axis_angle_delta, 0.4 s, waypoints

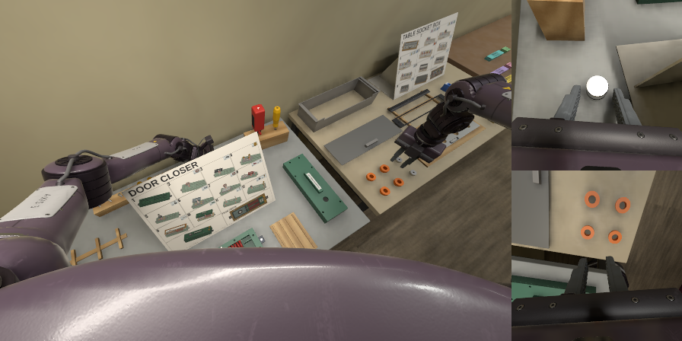R 496 -491 179, 0 0 -100, -71 -71 -1, 26. L 589 126 21, 20 -68 -71, -96 -28 0, 46. Base. Head 0 60. Camera 124 -2 768, 49 0 -87, 0 -100 0

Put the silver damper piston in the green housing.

right position: 0.0 0.0 0.0
left position: 0.1 -0.1 0.0; rotation: 0.66 0.75 -0.01 0.1; gripper: 0.0
base: 0.0 0.0 0.0
head: 0.0 -0.1
